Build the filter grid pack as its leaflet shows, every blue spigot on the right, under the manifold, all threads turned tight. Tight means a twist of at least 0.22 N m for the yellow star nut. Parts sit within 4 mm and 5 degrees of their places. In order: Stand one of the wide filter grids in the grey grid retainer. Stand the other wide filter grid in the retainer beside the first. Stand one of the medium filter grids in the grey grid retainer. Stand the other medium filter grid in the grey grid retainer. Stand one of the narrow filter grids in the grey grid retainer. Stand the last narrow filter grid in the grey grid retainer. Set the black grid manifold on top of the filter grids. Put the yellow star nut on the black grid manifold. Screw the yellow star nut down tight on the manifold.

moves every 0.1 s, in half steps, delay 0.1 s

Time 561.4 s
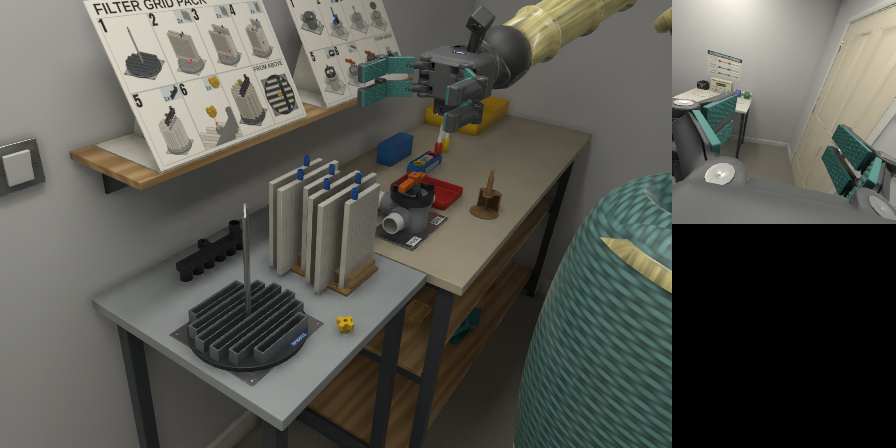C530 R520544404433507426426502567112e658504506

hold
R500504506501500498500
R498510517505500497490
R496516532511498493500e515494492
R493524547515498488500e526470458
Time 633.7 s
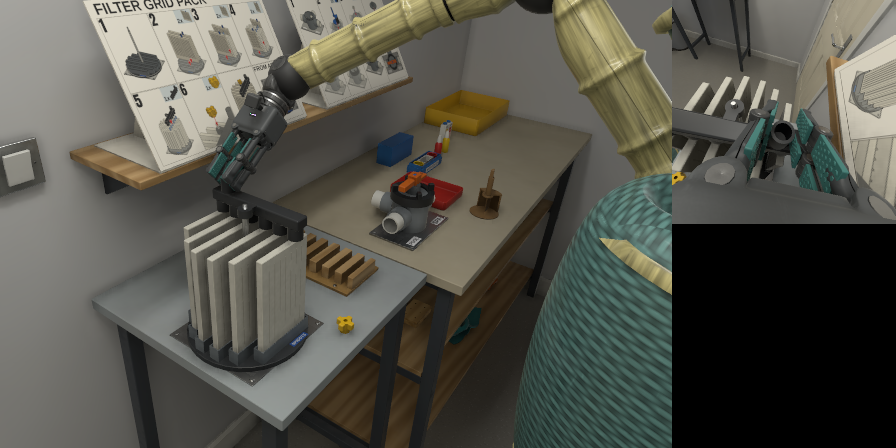C530 R455607480455564438419501559027e584515484

hold
hold
R500504498500500498515
hold
hold
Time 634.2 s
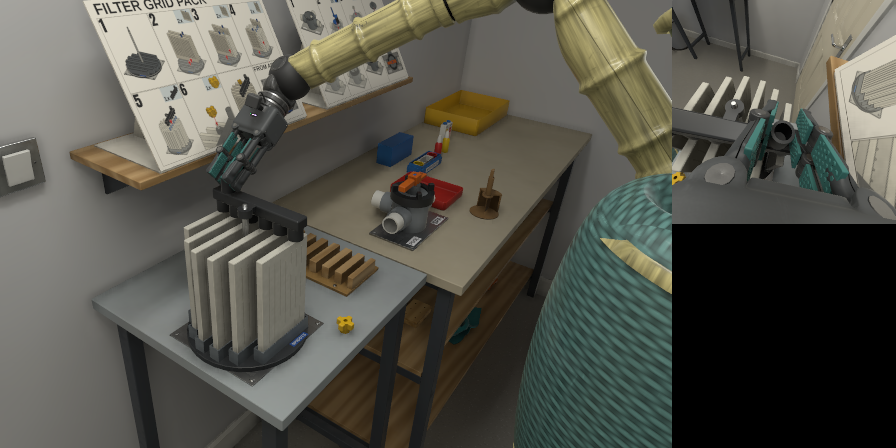C530 R455607480455564438420501559029e584515483

R500500500
R503492503
R506482507
R510462514
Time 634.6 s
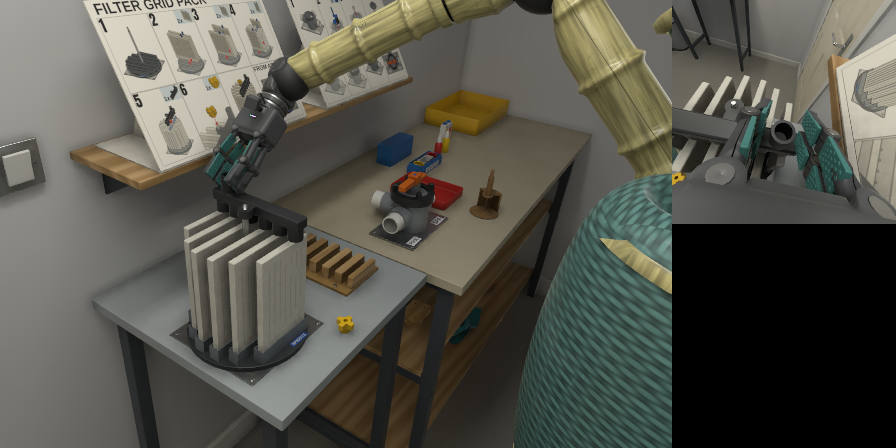C530 R455608480456564438419502559042e584515483

R518438522
R542432526502504500500
R579442525503514497500e579436480
R603474515507524494500e595428470
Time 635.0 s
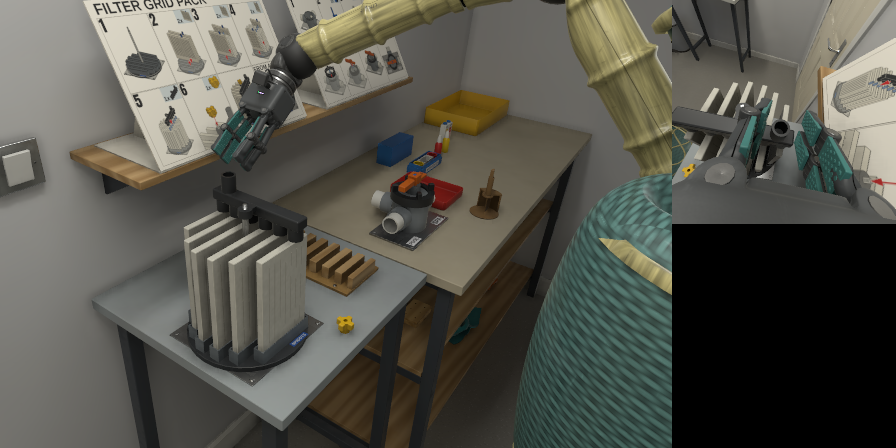C530 R462595485454565440421502562042e595505480

R610516503508528492500e591434458
R602556488508530492504
R586582480508528492500
R576596474508526490504
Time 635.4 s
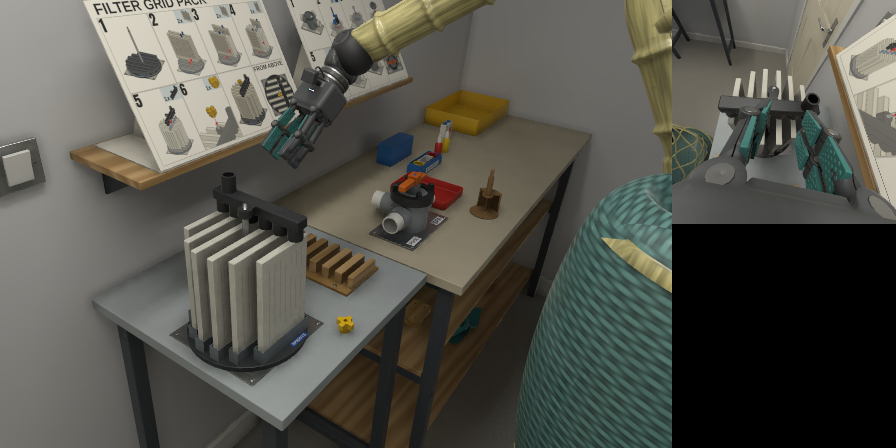C530 R485600485445570455437501577046e612494473

R572600473506524490500
R567602471506522490500
R564604469506522490503e508506525
R561604470506522490505e508518549
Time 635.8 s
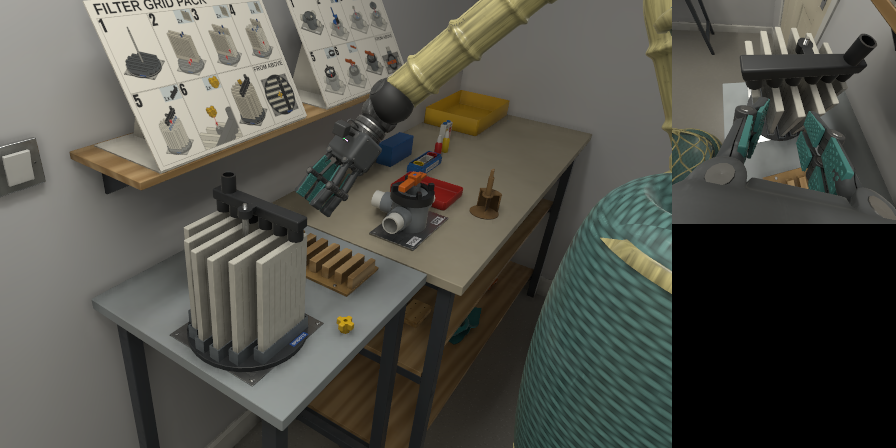C530 R498620480443575467450501587048e615493474

R561606470505522488500e513536583
R557602471505522488503
R553596474504520491500
R550588477502518491500e521602645
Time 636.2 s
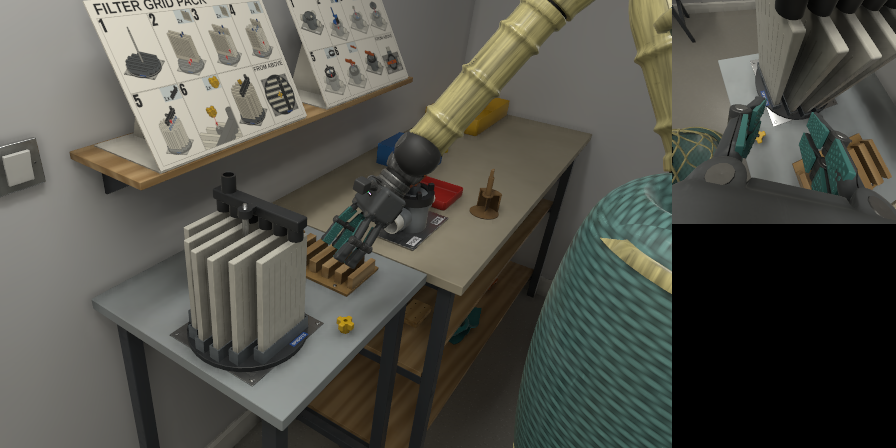C530 R512643474444580480466500594056e619502494

R546582478502516491500e504600613
R537570476502514493500e496592590
R526552481503512495500e492568560
R516532492501506498500
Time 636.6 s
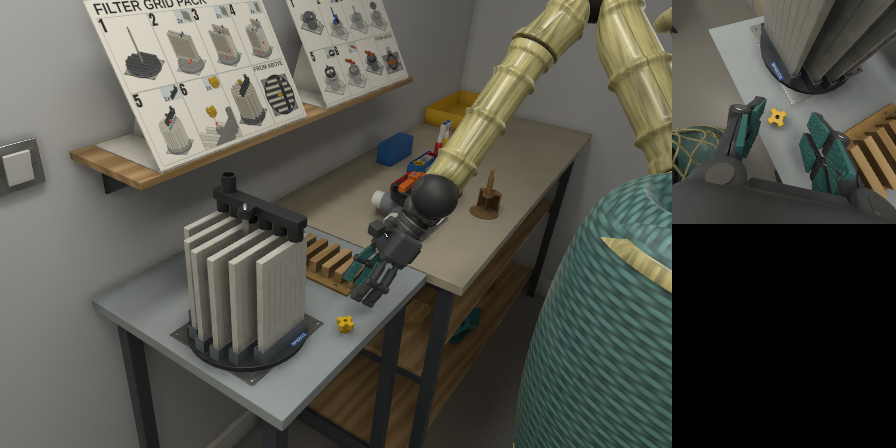C530 R522662468447584489479500598056e621527524

R509514496500502498500
hold
hold
hold
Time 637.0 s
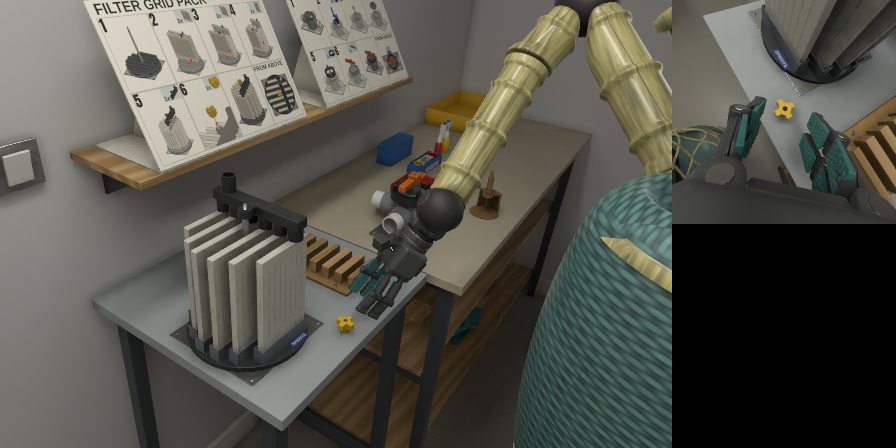C530 R524665467447584490481500598056e621529525

R491508498500500500497
R483516496500502500496
R472526495
R464534495500502500500
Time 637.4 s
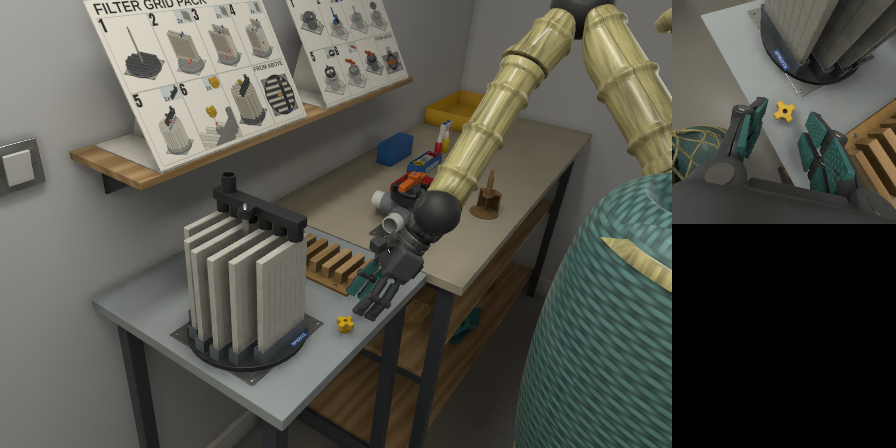C530 R521667467447584490482500598052e616533527

R462536495
R463534493
R472526495
R480518495
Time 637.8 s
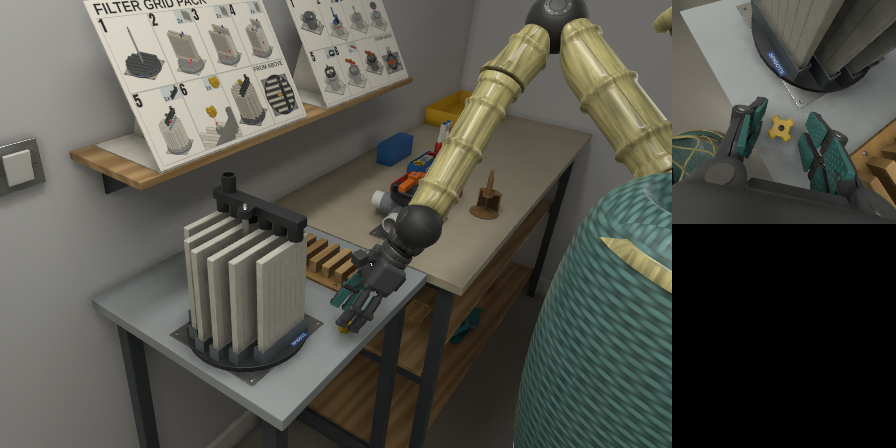C530 R513675465447585490482500598052e607541528

R489508499
hold
hold
R502500500500500500480
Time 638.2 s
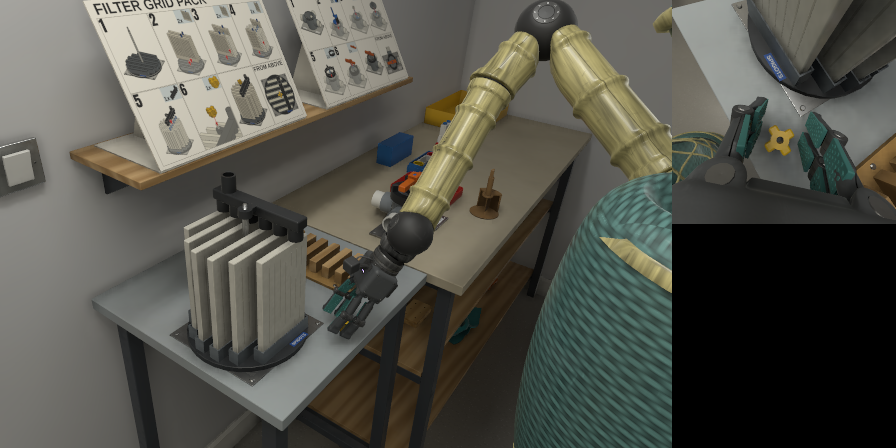C530 R511677465447584491482500598052e605542528

hold
hold
hold
R500498500500500500496
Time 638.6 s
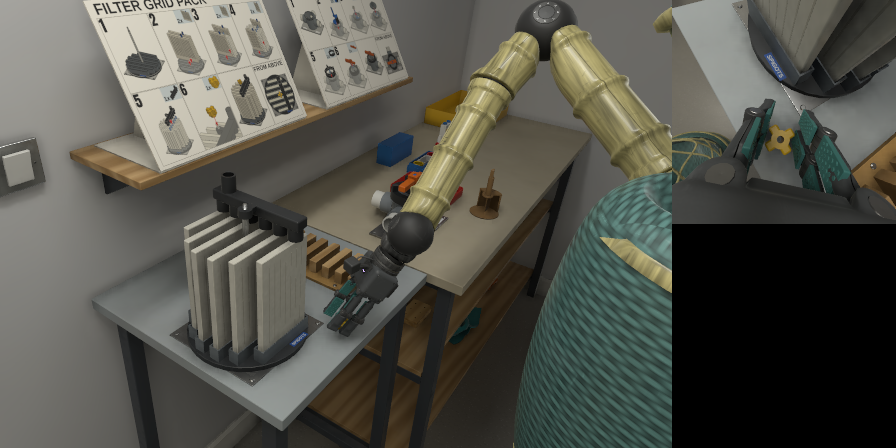C530 R511677465447584490482500598034e605542528

hold
R500500498
hold
R500500500
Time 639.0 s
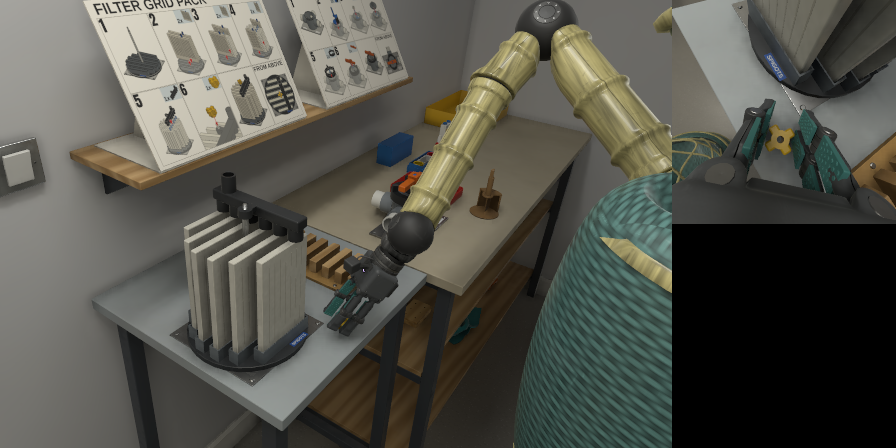C530 R511677465447584490482500598034e605542528

R500498500
R500486500
R500472500
R498446500500502500500
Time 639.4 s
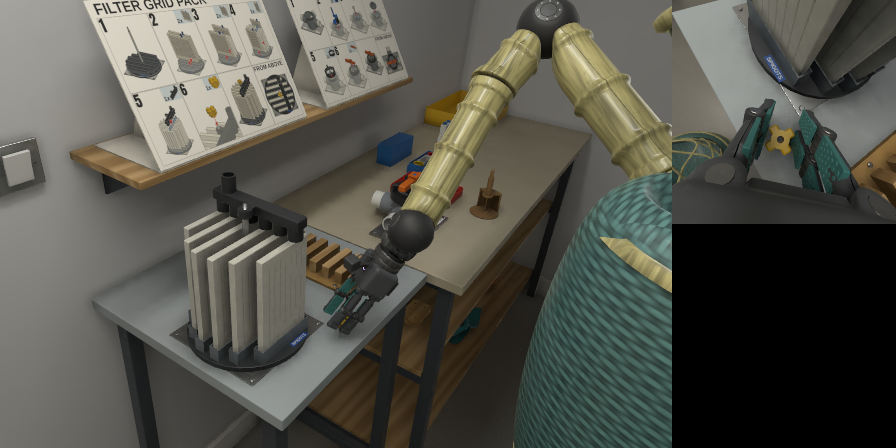C530 R511675465447584491482500598034e606541528

R497420503e530414447
R494396508500504500500e551412450
R491382513500506500500e567426464
R486378518500506500500e566424452
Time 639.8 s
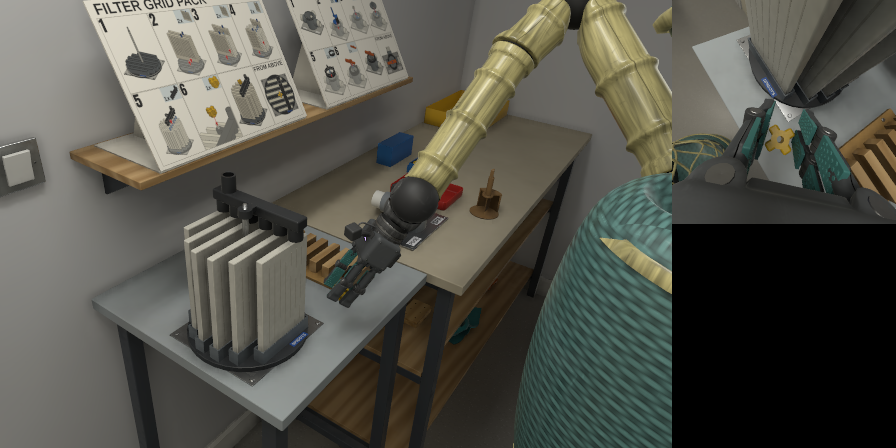C530 R510652467447584493486500599034e617521517

R480380518500506500500e561430449
R475380515500508500500e560458475
R469380514500510500500e553490507
R460384514500510500500e535506518
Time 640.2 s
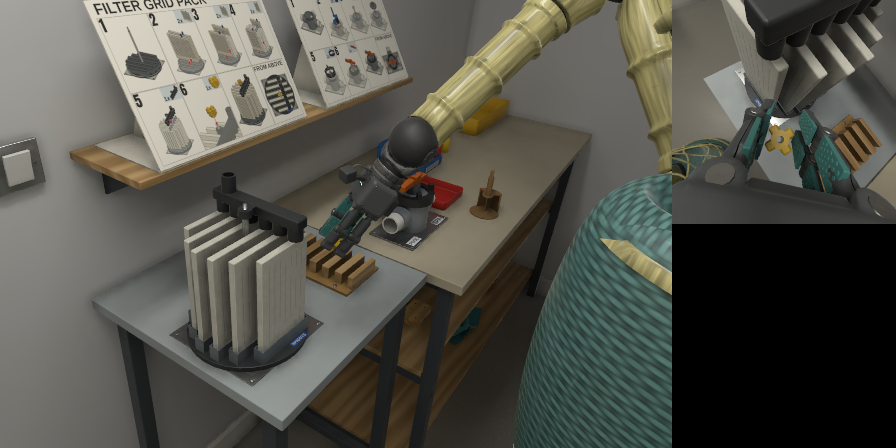C530 R506629470446584496491500600034e628512511

R452388506500510500500e514502507
R439392495500512500500
R429398487500512500500
R417412482500514500500
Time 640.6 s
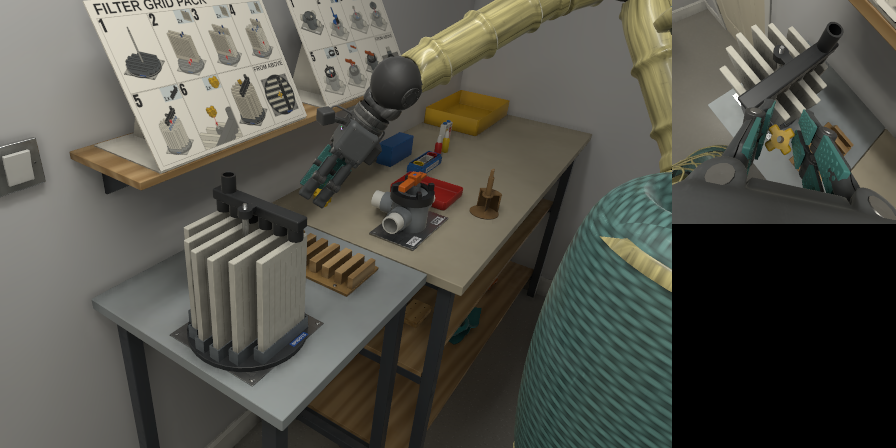C530 R492602470447585500500500600034e629510510

R406426481500516502500
R395458475500516502500
R391492470500516502500e399498443
R412528477500514502500
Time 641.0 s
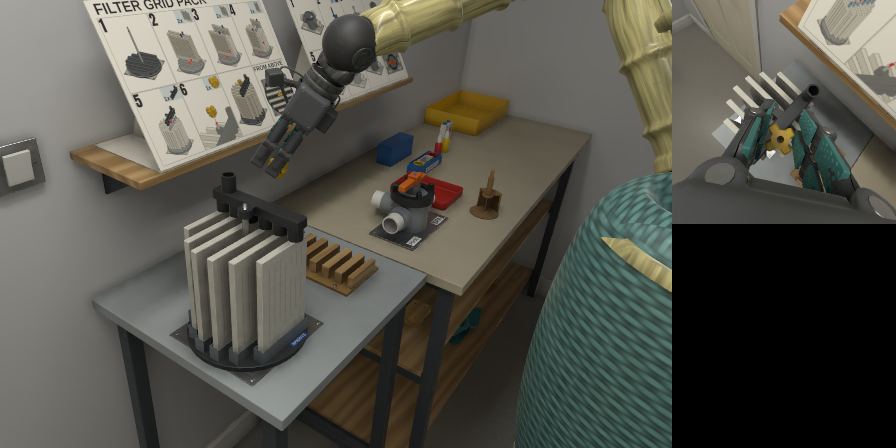C530 R473592466447585506511500599034e617507501

R441548486500508502500
R474544494500504502500
R494532500
hold
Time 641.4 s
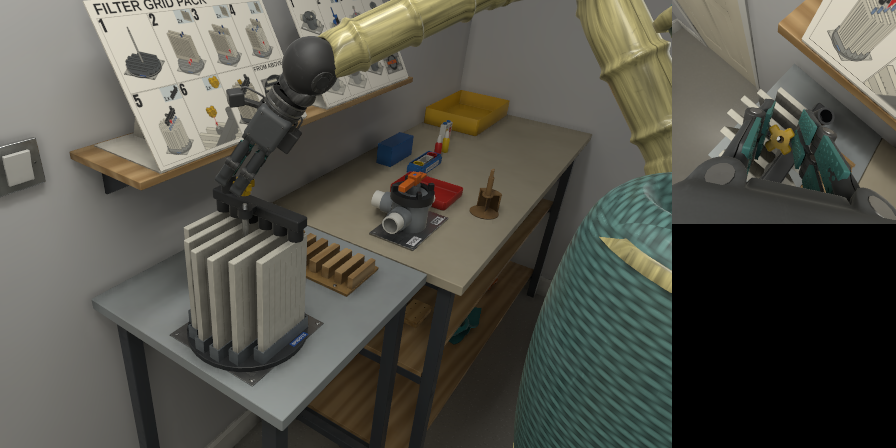C530 R462600463448585509517500599034e601509493

R502506501
hold
R500500500
R500500500
R499508502
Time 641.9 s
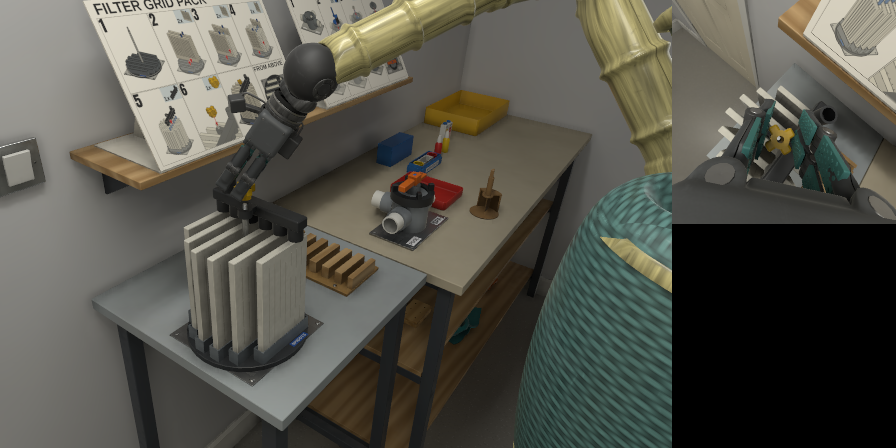C530 R462601463447585509516500599034e601509493

R499514504
R499518502
R500518500
R502516500
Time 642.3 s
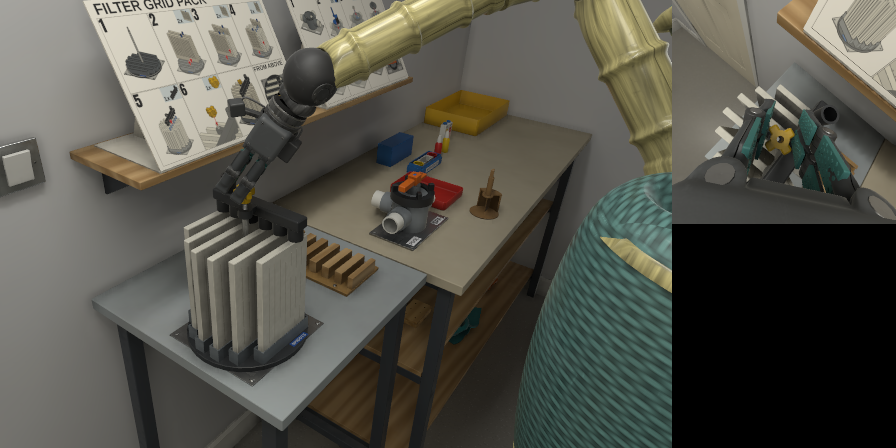C530 R462605464447585509516500599034e599510493

R500512500
R500510500
hold
hold
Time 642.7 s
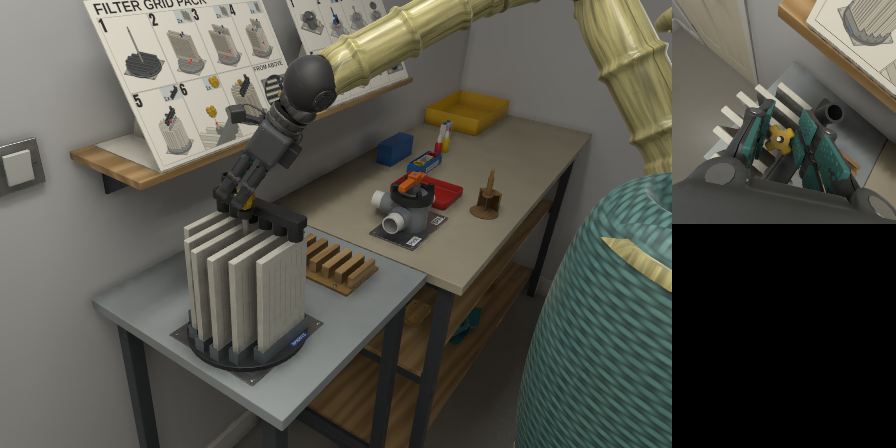C530 R462606464447584509516500599034e599510493

R498508500500500500516
hold
hold
R500498500
R504496499501500496500
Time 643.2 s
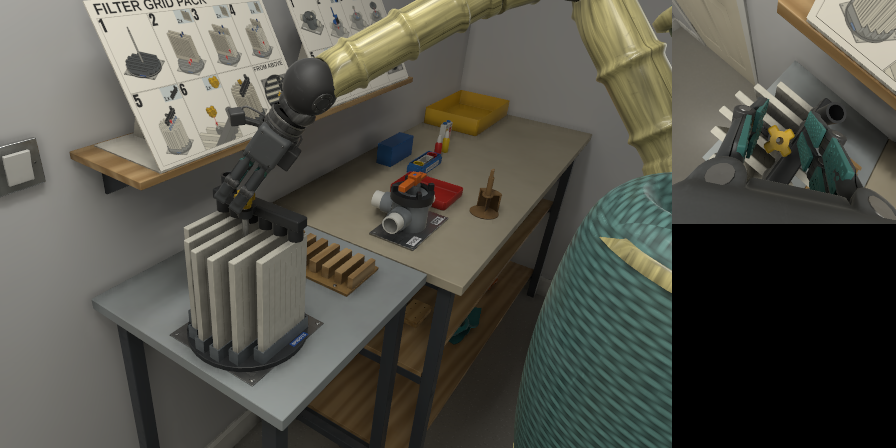C530 R462607464447584509516500599050e599510493

R504496499498500486500
R502500500496500476500
R502500500495500470500
R505500497494500467500
